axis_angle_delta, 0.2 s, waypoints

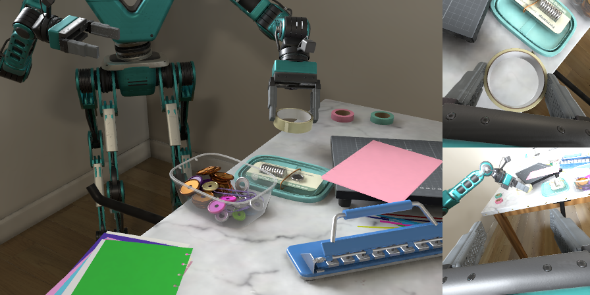R 427 -84 947, 48 86 -15, 85 -50 -18, 94. L 671 316 819, 62 -18 -77, -20 -98 6, 84. Camera 1710 -60 1271, -88 18 -44, 20 98 -1

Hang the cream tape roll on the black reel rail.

right position: 1.5 1.6 -0.5; rotation: -0.73 0.66 0.19 0.6
left position: -1.0 -2.3 1.6; rotation: -0.88 0.46 -0.13 7.7; gripper: 7.4
